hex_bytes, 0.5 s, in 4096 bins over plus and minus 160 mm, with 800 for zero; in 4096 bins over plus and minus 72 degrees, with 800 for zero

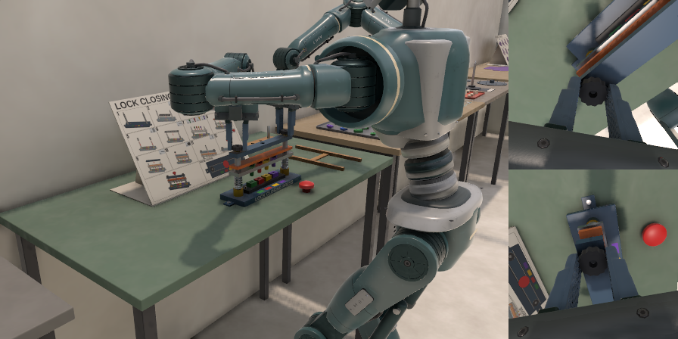R 91 346 1352, 0 100 0, 78 0 -62, 28. L -46 345 1186, 0 100 0, 100 0 -7, 28. Base. Camera 502, 0 33 94, 100 0 0

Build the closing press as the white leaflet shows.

8008008008008007FB9BB8008008008008008069B4800800800
